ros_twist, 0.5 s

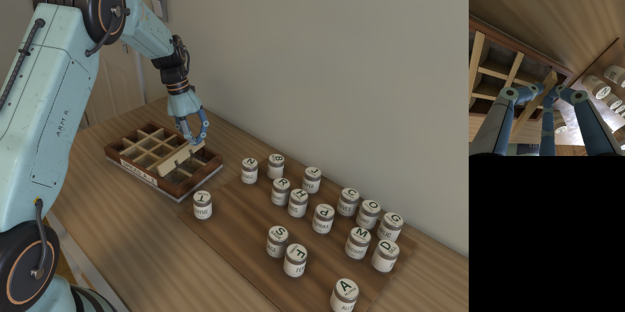R 507 250 95, 8 -25 -97, 16 -95 26, 4, tips 0 -13 146, 4 6 144, -6 6 144. Base. Camera 26 -410 678, 54 57 -62, 73 -69 1

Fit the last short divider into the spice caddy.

twist: {linear: {x: 0.002, y: -0.002, z: -0.019}, angular: {x: 0.02, y: -0.01, z: 0.01}}
gripper: {position: 0.024}
thumb: {thumb_x: 0.000, thumb_y: 0.000, thumb_z: 0.000}
index: {index_x: 0.000, index_y: 0.000, index_z: 0.000}
middle: {middle_x: 0.000, middle_y: 0.000, middle_z: 0.000}
cmd_vel: {linear: {x: 0.000, y: 0.000}, angular: {z: 0.000}}
